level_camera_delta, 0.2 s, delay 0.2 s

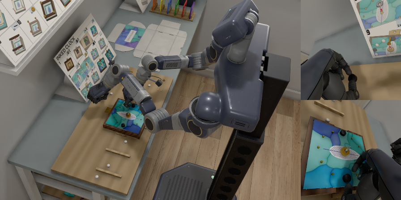R -13 1269 1115, 0 100 0, -74 0 -67, 16, tips 17 25 107, 17 69 108, 6 44 68, -10 41 59, -22 40 54. L -189 1255 1119, 0 100 0, 98 0 21, 5, tips 18 -32 107, 18 -60 108, 6 -44 68, -10 -42 60, -21 -40 55. Base. Camera 1330, 5 74 67, 100 -6 0

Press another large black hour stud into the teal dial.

R497483567500487500501t500500500i500500500m500500505r500500503l501499505 L573496457500500500495t501492496i502510495m500500496r500498496l500499497 B500500500
